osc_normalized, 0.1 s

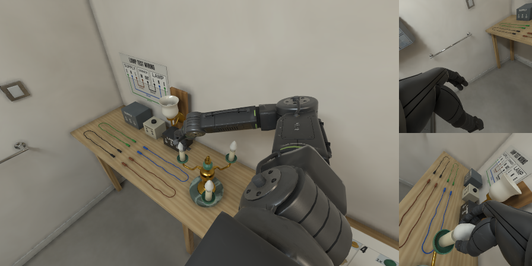R 479 -433 1060, -1 1 -100, 95 -31 -2, 22, tips 10 21 104, 20 56 105, 6 56 105, -8 34 50, -17 33 45. L 403 299 1098, 0 -27 -96, -100 -1 0, 65, tips 13 -1 104, 20 -78 106, 5 -78 105, -8 -34 55, -18 -33 50. Base. Head -53 41. Camera 104 -69 1595, 45 -60 -66, -79 -61 0

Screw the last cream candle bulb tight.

[-0.001, 0.000, 0.004, -0.005, -0.003, -0.202, 0.80, 0.000, 0.000, 0.000, 0.000, 0.000, 0.000, 0.000, 0.000, 0.000, -0.001, 0.002, -0.009, 0.000, 0.000, 0.000, -0.002, 0.001, 0.001, 0.000, 0.000, 0.000, -0.61, 0.000, 0.000, 0.000, 0.000, 0.000, 0.000, 0.000, 0.000, 0.000, 0.000, 0.000, 0.000, 0.000, 0.000, 0.000, 0.000, 0.000, 0.000, 0.000, 0.000]
